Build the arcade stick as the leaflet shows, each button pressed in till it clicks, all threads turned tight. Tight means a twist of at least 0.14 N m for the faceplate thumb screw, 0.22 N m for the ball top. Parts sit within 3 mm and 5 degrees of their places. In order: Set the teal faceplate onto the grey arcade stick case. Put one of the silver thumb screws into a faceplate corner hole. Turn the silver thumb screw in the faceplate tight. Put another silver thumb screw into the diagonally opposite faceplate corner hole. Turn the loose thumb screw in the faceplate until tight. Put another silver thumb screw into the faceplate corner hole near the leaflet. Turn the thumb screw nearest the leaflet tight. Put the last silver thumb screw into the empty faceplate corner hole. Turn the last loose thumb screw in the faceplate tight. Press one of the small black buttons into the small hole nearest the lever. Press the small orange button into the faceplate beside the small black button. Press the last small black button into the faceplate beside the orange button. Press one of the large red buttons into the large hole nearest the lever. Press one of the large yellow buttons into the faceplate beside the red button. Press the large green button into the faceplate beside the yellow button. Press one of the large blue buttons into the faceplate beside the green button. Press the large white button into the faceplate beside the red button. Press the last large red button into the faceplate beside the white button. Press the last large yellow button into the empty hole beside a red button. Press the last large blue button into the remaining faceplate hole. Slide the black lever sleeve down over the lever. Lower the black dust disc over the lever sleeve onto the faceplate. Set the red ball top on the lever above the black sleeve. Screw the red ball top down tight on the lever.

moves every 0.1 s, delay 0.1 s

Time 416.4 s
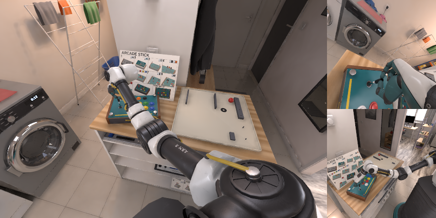C543 R437620401500599510411495546001t518534607i520556608m507545563r490543556l478542550e492596318 E462542

R499507498
R500505499
R500502499
hold
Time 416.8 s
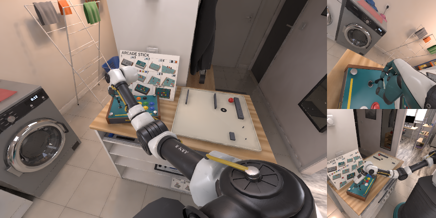C543 R436623401500599510411495546001t518534607i520556608m507545563r490543556l478542550e493597318 E462542

R500498498
hold
hold
R500504498
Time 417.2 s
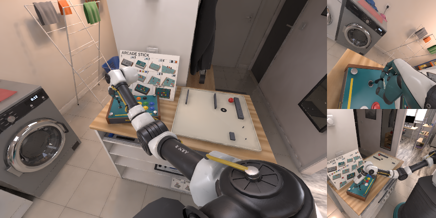C543 R437624401500599510411495546001t518534607i520556608m507545563r490543556l478542550e493597318 E462542

R500509498
R500513498
R500515498
R500517498
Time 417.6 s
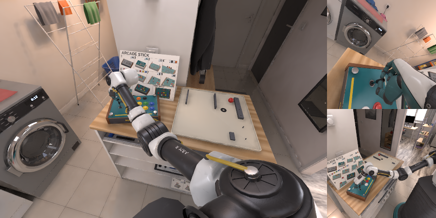C543 R436627401499599511412495546002t518534607i520556607m507545563r490543556l478542550e493598318 E462542

R500516499
R500509499i500496498
Rt501503498m500500501l500500501
Rt500502499i500497499m500500502r500499502l501500502
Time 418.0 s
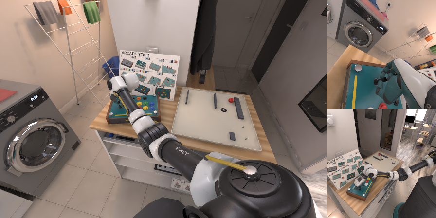C544 R436632401500599510411495546001t519534607i519556608m507545563r490543556l478542550e494599317 E462542

Rm500499503r500499503l501499503
Rm500499503r500499503
Rt500501499i500499499m500500501r500500501l500500501
Rt501500500i500500499m500501498r500500498l500500499
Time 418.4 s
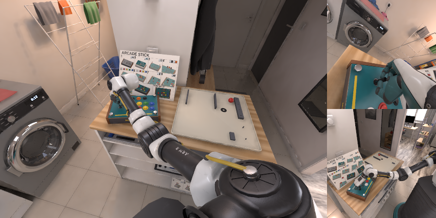C543 R436632401500599510411495546001t519534607i519556608m507544566r490542559l479541553e494599317 E462542

Rt500498500i500502500
Rt500495502i500504500l500500499
Rt499493501i499509500m500499502r500500501l500500501
Rt499496500i499507500m500499505r500499504l500500503
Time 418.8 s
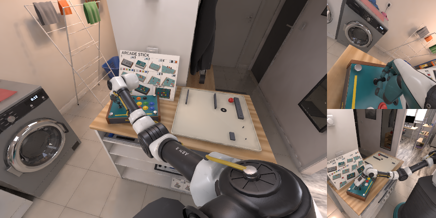C543 R437632401500599510411495546006t519531608i519559608m507545564r490542557l478541552e494599317 E462542

Rt499500499m500498507l500499503
Rt499502499m499500506l501497503
R500491498t498491500i498512500m499500505r500498503l501498503
R500479498500502501500t497489501i498513500m500501504r500499503l501499503
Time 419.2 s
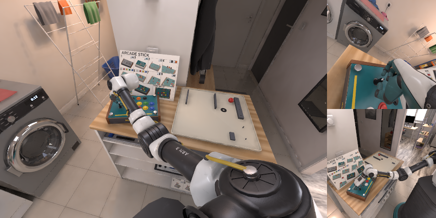C543 R437632401500599510411495546010t518529607i518565608m506543571r490541561l478539556e494599317 E462542

R503473501499506501500t498490501r500499503
R509479504499513500500t498494500m500500501r500500502
R518487508498518500500r500500502l500500501
R527492511498520500500t500498499
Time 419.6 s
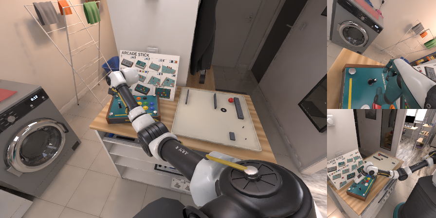C543 R439624402500600509417495556028t515517608i516578608m506544574r490539565l479538558e493598317 E462542

R535493514498520500500r500501501l500501501
R541494515498520500500
R546496516498520500500
R550496516498520500500
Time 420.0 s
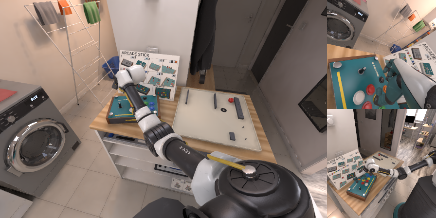C543 R453622408502600506436497576030t516516607i516578608m506544574r490540566l479539559e498600319 E462542

R553496515499519501500
R554497513499519501500
R555497512499518500500
R556498511498518500500
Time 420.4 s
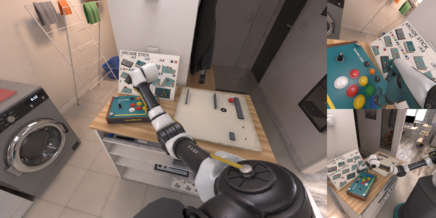C544 R473622414501600503458498591030t516516607i516578608m506544574r490540566l479539559e509603321 E462542

R556498510499517500500
R556498508499517501500
R556498507499517501500
R557499505499517501500
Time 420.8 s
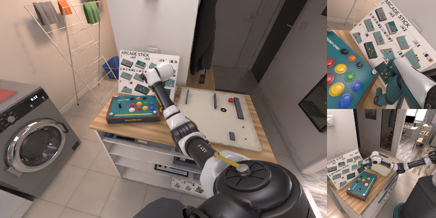C544 R496622418501600501480499598030t516516607i516578608m506544574r490540566l479539559e522605324 E462542

R556500504499516501500
R557499503500516500500
R557499502500516500500
R556500500500516500500
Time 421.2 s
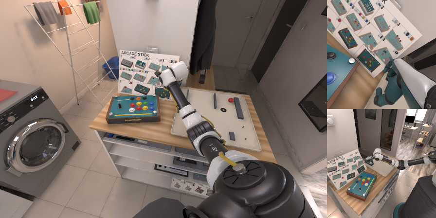C544 R518622420500600500503500600030t516516607i516578608m506544574r490540566l479539559e538605324 E462542

R556501499500516500500
R557501497500516500500
R557501496500516500500
R557501495500516500500
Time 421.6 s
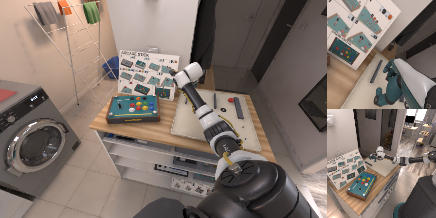C544 R540624420499600500524500597030t516516607i516578608m506544574r490540566l479539559e554603323 E462542

R556502494500516499500
R556502493500516499500
R557503491500517500500
R556503490500517500500
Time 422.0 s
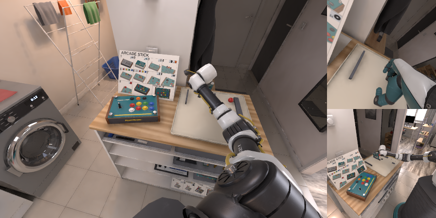C544 R562625418500600500545500589030t516516607i516578608m506544574r490540566l479539559e569597320 E462542

R556505489500517500500
R555506487500518500500
R553508486500519500500
R548510486500520499500
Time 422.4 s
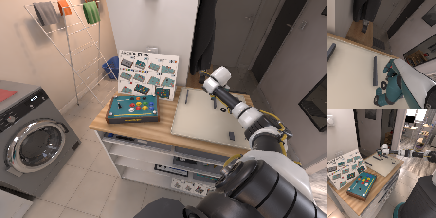C543 R584628414499600500565501576030t516516607i516578608m506544574r490540566l479539559e584587315 E462542

R540513487500520499500
R528515489500518500500
R516512492500514500500
R506506495
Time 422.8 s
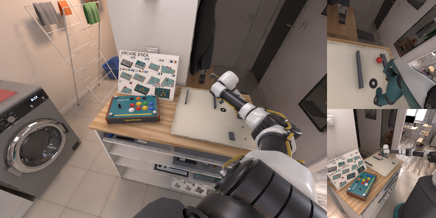C543 R598634410499600500582501557030t516516607i516578608m506544574r490540566l479539559e587584313 E462542

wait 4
R499498498
hold
hold
R500513498
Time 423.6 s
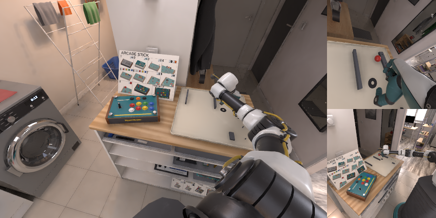C543 R599635410499600500584500554030t516516607i516578608m506544574r490540566l479539559e585586314 E462542

R502528499499500499500
R501537499
R500532500
R499524499
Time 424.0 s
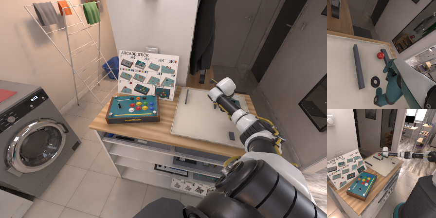C543 R600644410500600499584501554030t516516607i516578608m506544574r490540566l479539559e580593314 E462542

R499515498
R499507497
hold
R499499498
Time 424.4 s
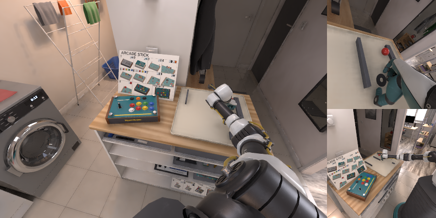C543 R600652410500600499584500554030t516516607i516578608m506544574r490540566l479539559e576598315 E462542

Rt501504500i501495500
Rt501505500
hold
Rt500504499i500495500
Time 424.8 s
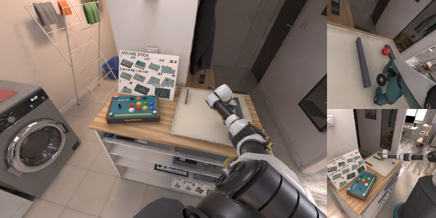C543 R600652410500600499584500554025t516518607i517574608m506544574r490540566l479539559e576598315 E462542

Ri500495500
Ri500495500
Rt501501500i501495500
Rt500499500i500499500
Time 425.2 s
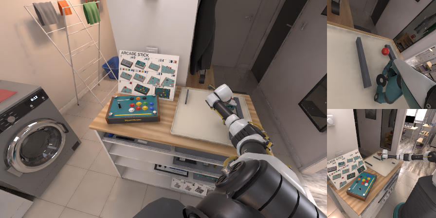C543 R600652410500600499584500554020t516522606i517570607m506544574r490540566l479539559e576598315 E462542

Rt500502499i500497499m500500497r500500497l500500498
Rl501500497
Rt500504499i501495499m500500497r500500497
Rt500504499m500500497r500500497l501501498
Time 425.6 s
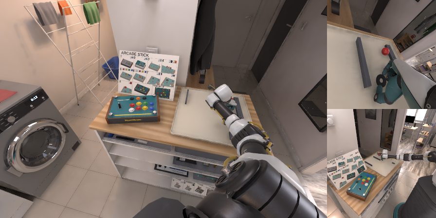C543 R600652410500600499584500554020t517521606i517569608m506544572r490540564l478539558e576598315 E462542

Rm500500497r500500497l500500498
Rm500500497l500500498
Rm500500497r500500497l500500498
hold
